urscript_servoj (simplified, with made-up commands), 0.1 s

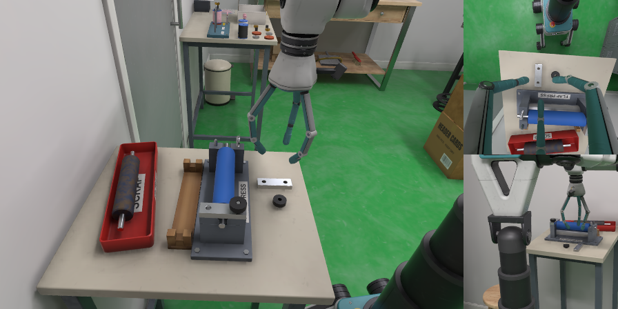R joints 70 58 -85 141 73 -90 28, 385 -177 112, 0 0 -100, 58 81 0, 60, tips 0 -36 200, 31 18 199, -32 19 199. Torso joints 451. Camera 569 295 468, -14 -79 -60, -99 14 3
servoj([1.2178, 1.0134, -1.4896, 2.4599, 1.2741, -1.5784, 0.4862])
rq_move(168)
set_thumb([0.000, -0.036, 0.200])
set_index([0.031, 0.018, 0.199])
set_middle([-0.032, 0.019, 0.199])
set_torso([0.451])

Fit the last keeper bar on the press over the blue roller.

servoj([1.1668, 1.0087, -1.5580, 2.4323, 1.1695, -1.5236, 0.1686])
